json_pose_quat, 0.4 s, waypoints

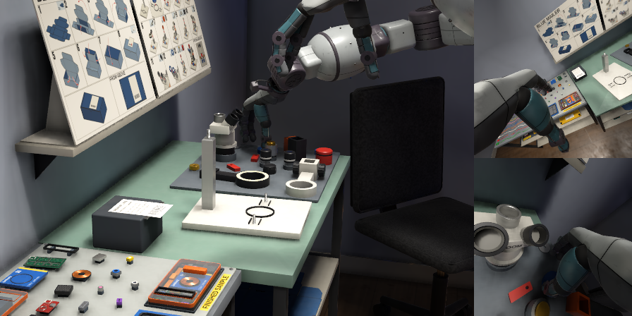R 851 -423 44, 0 0 -100, 65 -76 0, 69, tips 22 14 153, 34 103 155, 9 103 155. L 567 444 426, 0 0 -100, -100 0 0, 119, tips 22 14 152, 30 -130 154, 6 -130 154. Base. Camera 436 1715 662, 21 -93 -30, -98 -22 1
{"right": {"position": [0.851, -0.423, 0.044], "rotation": [0.001, -0.937, -0.348, 0.002], "gripper": 0.069, "thumb": [0.022, 0.014, 0.153], "index": [0.034, 0.103, 0.155], "middle": [0.009, 0.103, 0.155]}, "left": {"position": [0.567, 0.444, 0.426], "rotation": [0.000, 0.707, -0.708, 0.001], "gripper": 0.119, "thumb": [0.022, 0.014, 0.152], "index": [0.030, -0.130, 0.154], "middle": [0.006, -0.130, 0.154]}, "base": [0.000, 0.000, 0.000]}

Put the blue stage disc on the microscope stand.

{"right": {"position": [0.831, -0.427, 0.049], "rotation": [0.001, -0.862, -0.506, -0.001], "gripper": 0.076, "thumb": [0.022, 0.010, 0.153], "index": [0.034, 0.106, 0.155], "middle": [0.009, 0.107, 0.155]}}
